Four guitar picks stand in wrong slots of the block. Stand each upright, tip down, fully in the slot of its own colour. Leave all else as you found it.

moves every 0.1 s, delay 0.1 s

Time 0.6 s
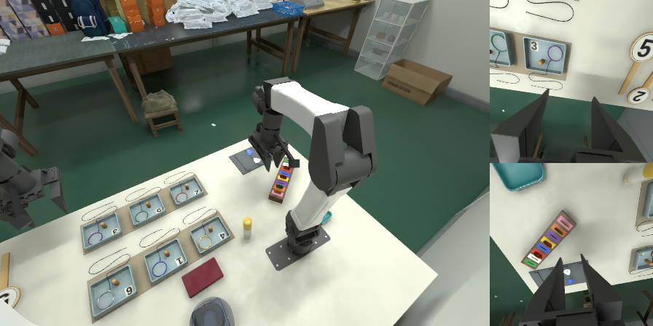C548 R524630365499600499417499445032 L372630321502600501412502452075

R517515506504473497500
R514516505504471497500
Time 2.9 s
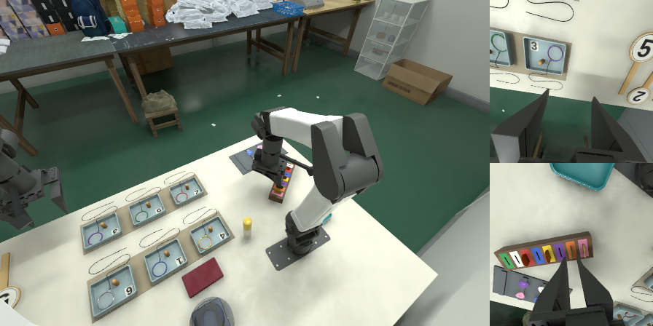C548 R532647363505600497464499407018 L372630321502600501412502452075

R500521500498503499500
R501515499
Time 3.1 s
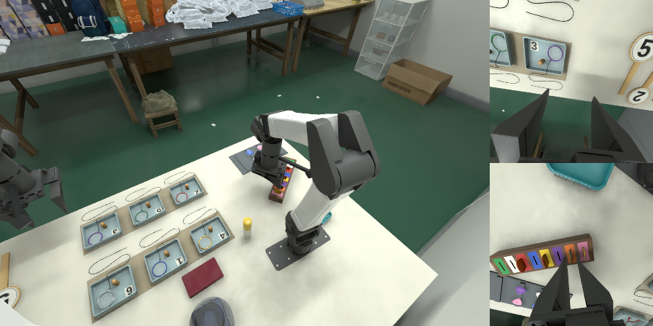C548 R532650363506600495463497407018 L372630321502600501412502452075

hold
R500508500
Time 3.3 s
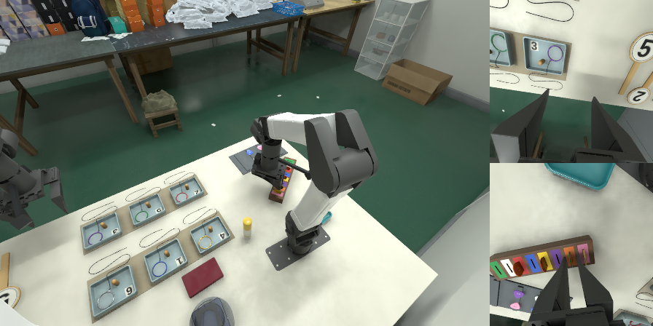C548 R532651363506600494463497407018 L372630321502600501412502452075

hold
R500506500500502499482
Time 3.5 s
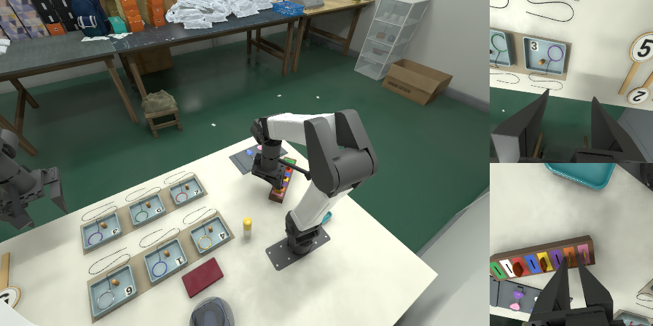C548 R532651363506600494463497407018 L372630321502600501412502452075

hold
hold
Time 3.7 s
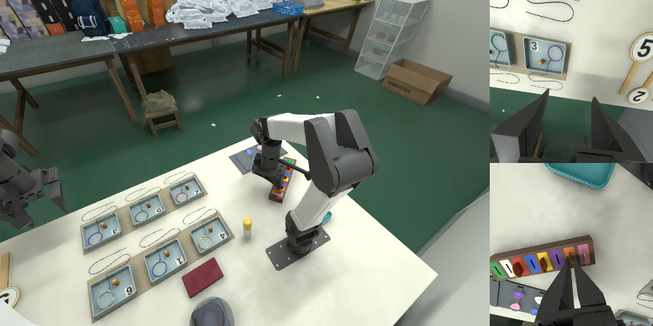C548 R532651363506600495462498407001 L372630321502600501412502452075

hold
hold
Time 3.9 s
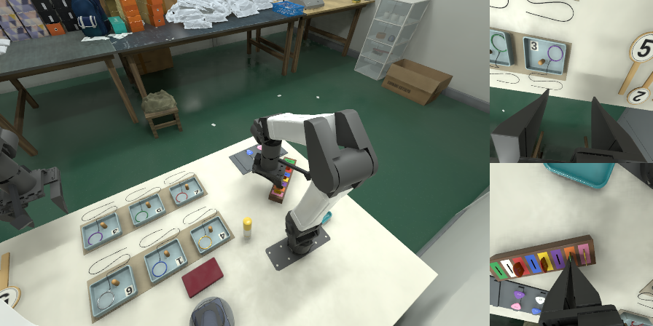C548 R532651363506600495462498408000 L372630321502600501412502452075

hold
R501497500504501502500
R502487500508500503500
R504472498507499503500
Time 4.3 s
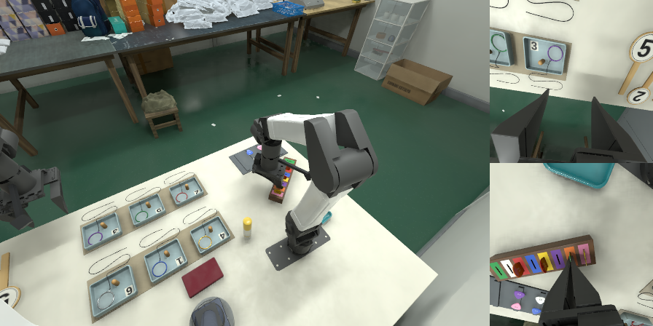C548 R532651363506600495462498408000 L372630321502600501412502452075

R506461497504498502500
R509465504499497500500
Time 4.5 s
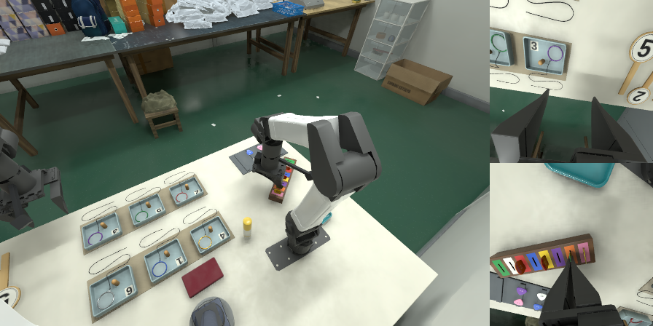C548 R532649363505600499462501408000 L372630321502600501412502452075

R510475516496496498500
R512487532497495499500
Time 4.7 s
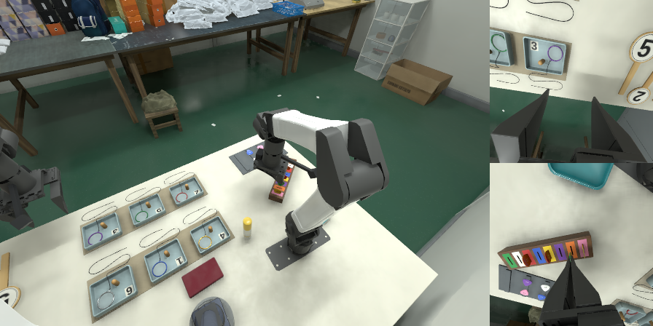C548 R533644363504600501462503408000 L372630321502600501412502452075

R514497545497494499500
R520501550495494499500
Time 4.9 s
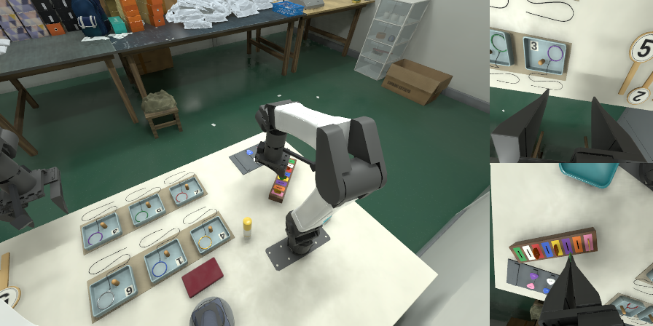C548 R534641367504600501462503407000 L372630321502600501412502452075

R523501551494495499500
R524500549494496500500
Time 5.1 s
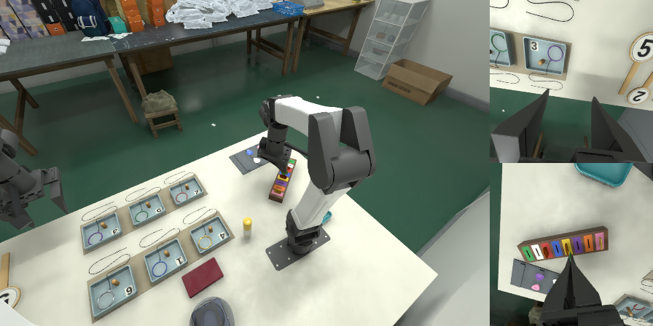C548 R536641373505600499463500407000 L372630321502600501412502452075

R522502545494497500500
R519505539495498500500
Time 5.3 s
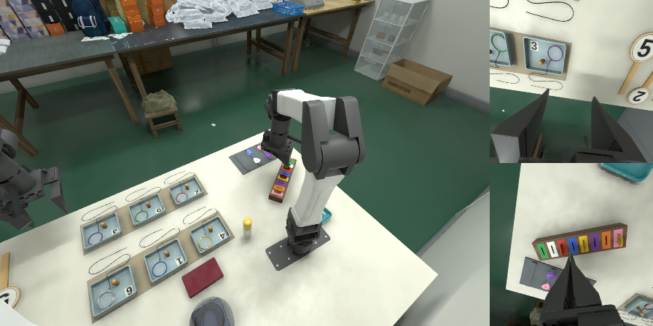C548 R539641382505600497463499407000 L372630321502600501412502452075

R516509534497498500500
R512519527499499500500
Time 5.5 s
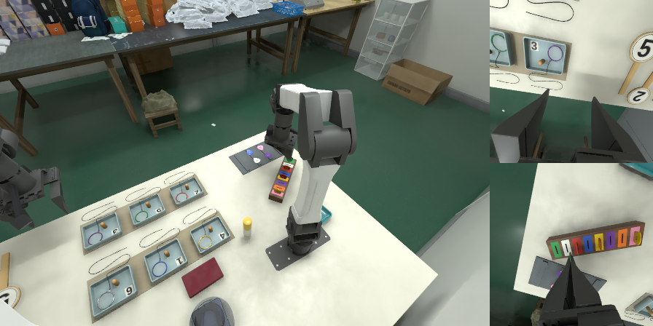C548 R542642389505600496463498407000 L372630321502600501412502452075

R509526520500499501500
R506526514
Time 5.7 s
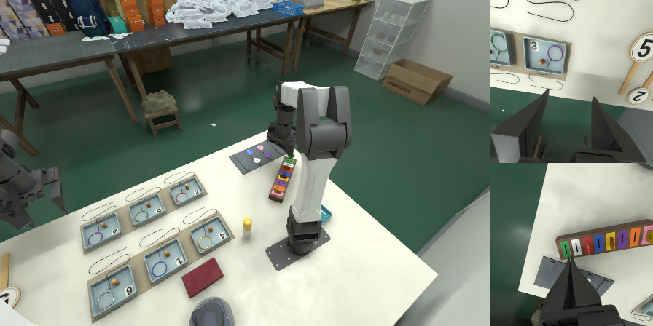C548 R544643393505600495463497407000 L372630321502600501412502452075

R503522511501500501500
R502517506
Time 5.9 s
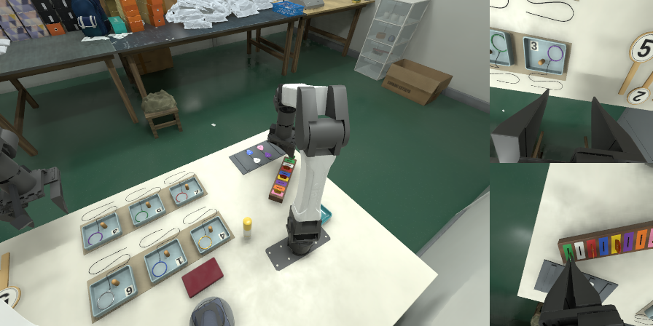C548 R545646394505600494463497407000 L372630321502600501412502452075

hold
hold
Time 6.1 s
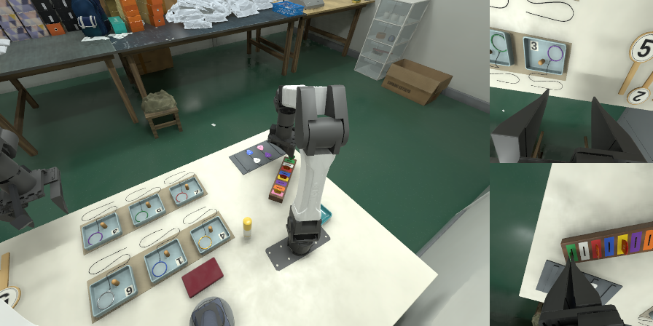C548 R546647396505600496463498407000 L372630321502600501412502452075

hold
hold
hold
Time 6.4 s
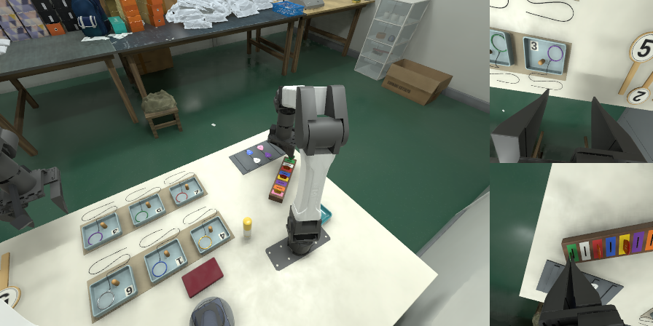C548 R546648396505600496463498407000 L372630321502600501412502452075

hold
R494503500500500504500
R489499501501500507500
R489503500499500507500
R492508499497500505500
